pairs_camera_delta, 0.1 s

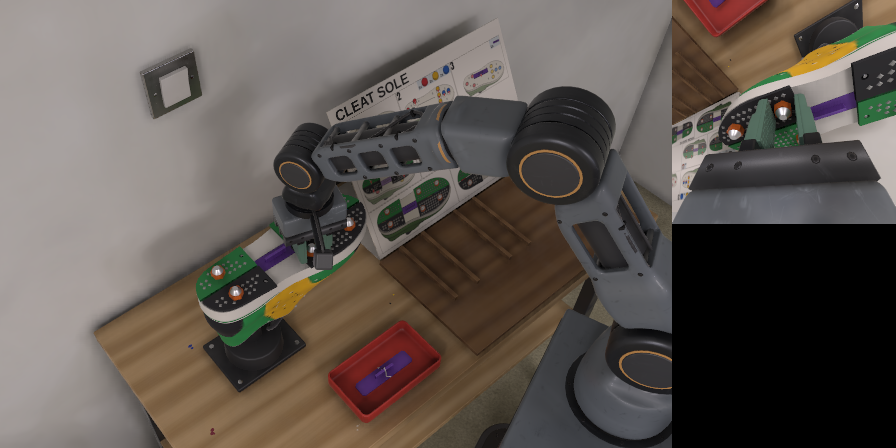R -37 33 1136, 0 64 77, -92 30 -24, 27. Camera 1118, -1 -64 -77

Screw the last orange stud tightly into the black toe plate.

position x=+0 y=+0 z=+0 rotation rx=+0.0 ry=-18.3 rz=-21.9
